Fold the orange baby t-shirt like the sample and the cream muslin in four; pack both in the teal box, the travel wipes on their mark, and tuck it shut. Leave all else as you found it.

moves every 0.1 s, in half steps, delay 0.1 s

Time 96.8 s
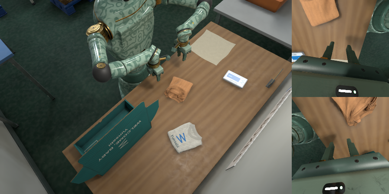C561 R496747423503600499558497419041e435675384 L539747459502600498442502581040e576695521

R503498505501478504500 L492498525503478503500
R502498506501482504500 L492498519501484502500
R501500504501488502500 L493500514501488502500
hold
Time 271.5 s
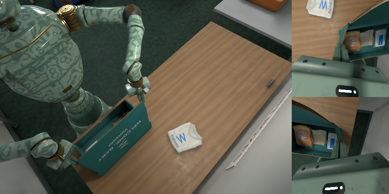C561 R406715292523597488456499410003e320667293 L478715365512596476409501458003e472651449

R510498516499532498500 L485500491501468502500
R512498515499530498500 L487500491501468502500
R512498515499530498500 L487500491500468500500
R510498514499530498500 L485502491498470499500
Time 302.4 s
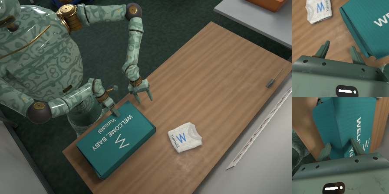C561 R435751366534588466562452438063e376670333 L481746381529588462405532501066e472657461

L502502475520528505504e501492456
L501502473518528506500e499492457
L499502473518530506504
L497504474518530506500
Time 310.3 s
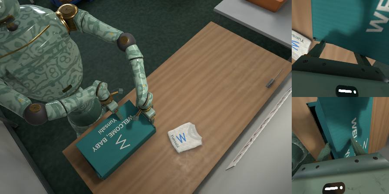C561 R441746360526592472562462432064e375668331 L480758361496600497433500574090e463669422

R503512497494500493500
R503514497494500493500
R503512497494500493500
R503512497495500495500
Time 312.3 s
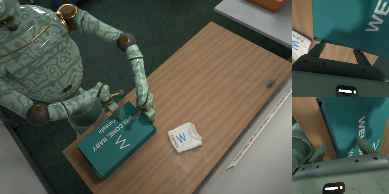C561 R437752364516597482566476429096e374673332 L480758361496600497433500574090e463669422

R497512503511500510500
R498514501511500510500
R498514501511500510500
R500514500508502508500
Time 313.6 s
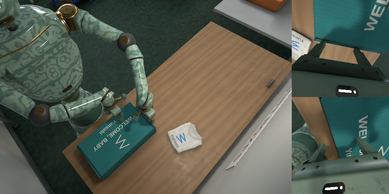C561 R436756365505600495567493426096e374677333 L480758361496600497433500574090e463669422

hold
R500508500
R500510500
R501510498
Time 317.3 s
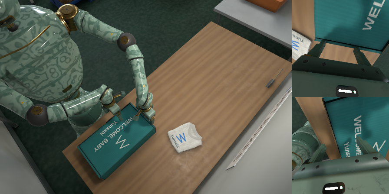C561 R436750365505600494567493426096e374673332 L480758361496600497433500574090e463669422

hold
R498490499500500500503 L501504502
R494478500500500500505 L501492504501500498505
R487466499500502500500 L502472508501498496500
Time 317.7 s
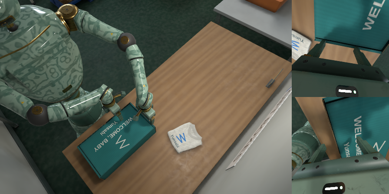C561 R436750365505600495567493426099e374672331 L480758361496600497433500574090e463668423

R479458499502504499503 L501454512499496496506
R468456496502504499500 L499444527497492497500
R461456492500506500500 L498442540497490497504
R456462489500508500500 L498446548497490497500
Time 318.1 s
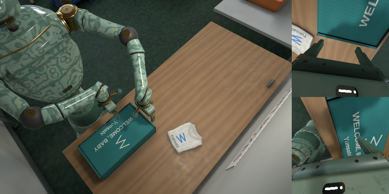C561 R431741365505600495566493425104e372666325 L480750364499600496430502572101e467662428

R453468487501508502503 L497452552499488496500e517452558
R451472486501508502500 L496456557499486498500
R451472486500510500500 L497460559499486498503
R448476485500510500500 L496466563499486498500
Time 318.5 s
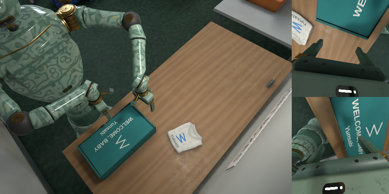C561 R423735362505600495562493422107e367660317 L480741373502600495425505566105e471652441

R448478483500508500500 L494468566499486498500
R452482484502508501500 L496474563499488498500
R457486485502506501500 L497480559499490498500
R466492488500504500500 L498488546501492498500
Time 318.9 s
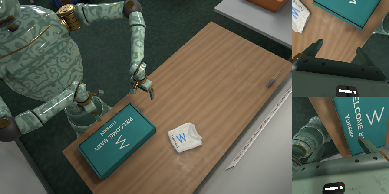C561 R411729358505600495556493417107e360654310 L479733388505600493418508557108e472647456

R475496492500504500500 L496494532501494498500
R486500495 L498496517
L500498506
R500500500
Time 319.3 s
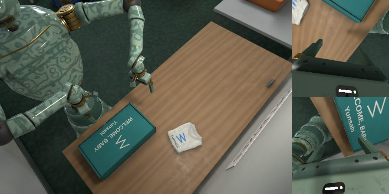C561 R406728356505600495553493416107e356653306 L478731395507600494416509553108e471646464

hold
hold
hold
R498498501
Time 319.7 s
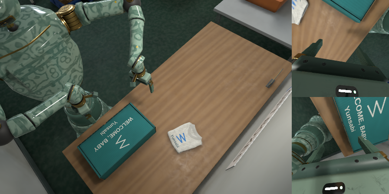C561 R406728356505600495553493416107e356653306 L478731395507600494416509553108e471646464

hold
hold
hold
hold
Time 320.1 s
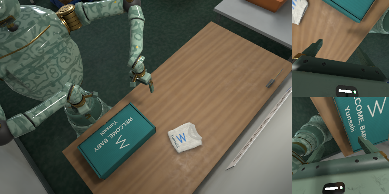C561 R406728356505600495554493416107e356653306 L478731395507600494416509554108e471646464

hold
hold
hold
hold
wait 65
done
